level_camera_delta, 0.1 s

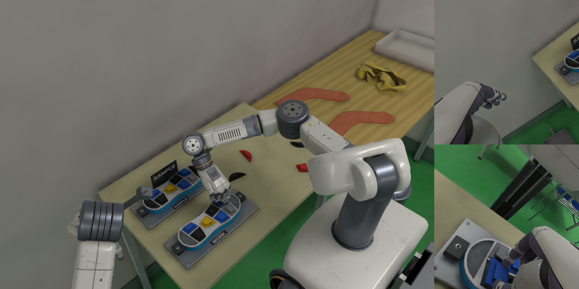R -22 940 734, 0 100 0, 66 0 -75, 10, tips 15 28 124, 15 62 126, 6 45 62, -11 43 56, -22 42 50. L -282 697 433, 0 100 0, 69 0 -72, 96, tips 15 12 123, 21 -106 124, 4 -106 125, -13 -107 122, -28 -104 102. Camera 1010, -2 68 73, 100 4 0

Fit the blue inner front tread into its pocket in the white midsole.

R499509500500499498490t501513496i502485495m500500500r500500500l500500500 L500500500
